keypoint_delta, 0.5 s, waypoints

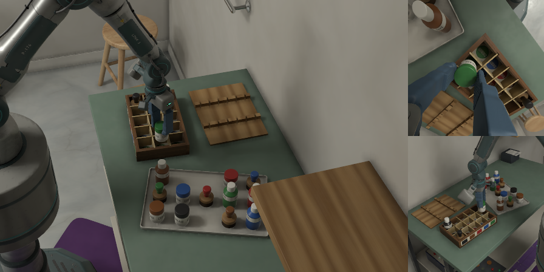R -105 1317 1337, 0 100 0, -69 0 73, 41. Base. Camera 1432, 3 72 70, 100 -4 0

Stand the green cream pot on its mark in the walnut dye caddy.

R497503503497499504504499498 B500500500
